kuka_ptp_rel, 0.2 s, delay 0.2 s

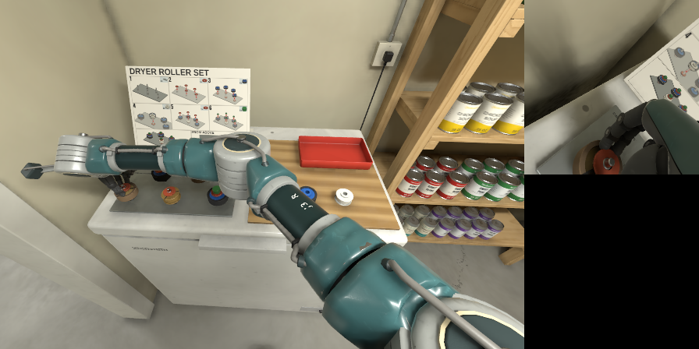R joints 81 -2 -87 59 45 -76 74, 678 134 69, 0 0 -100, 99 -15 0, 27, tips 15 24 124, 24 65 126, 6 67 125, -10 40 66, -22 39 59. Torso joints 678. Base. Head -26 46. Camera 127 -37 551, 62 -31 -72, -45 -90 0

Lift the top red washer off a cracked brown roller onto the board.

PTP_REL {A1 0.63, A2 0.26, A3 0.49, A4 0.64, A5 0.36, A6 -0.81, A7 -0.22}
GRIP(10.3)
SET_ring({ring_x 0.0, ring_y 0.0, ring_z -1.7})
SET_little({little_x 0.5, little_y 0.0, little_z -2.3})
